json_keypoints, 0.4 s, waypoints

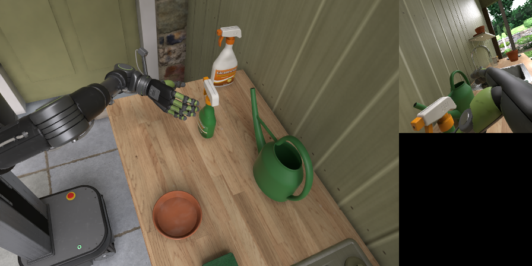R 629 -106 1128, 94 -12 -33, -2 -96 28, 83, tips 16 -18 107, 25 115 100, 7 117 105, -12 117 101, -32 110 81. Camera 382 -645 1765, 28 51 -81, 92 -38 8
{"arm": {"points": [516.7, -91.9, 1167.1, 630.4, -56.2, 1113.6, 628.0, -155.6, 1142.2], "thumb": [15.8, -17.7, 107.0], "index": [25.2, 115.2, 100.4], "middle": [6.7, 117.2, 105.0], "ring": [-11.6, 116.8, 100.6], "little": [-32.3, 109.7, 81.2]}}

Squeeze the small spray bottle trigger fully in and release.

{"arm": {"points": [570.0, -91.2, 1141.6, 683.6, -55.3, 1088.0, 681.4, -154.8, 1116.6], "thumb": [16.0, -16.9, 107.3], "index": [25.1, 115.2, 100.5], "middle": [6.6, 117.4, 105.3], "ring": [-11.5, 116.2, 101.0], "little": [-32.9, 110.2, 80.8]}}
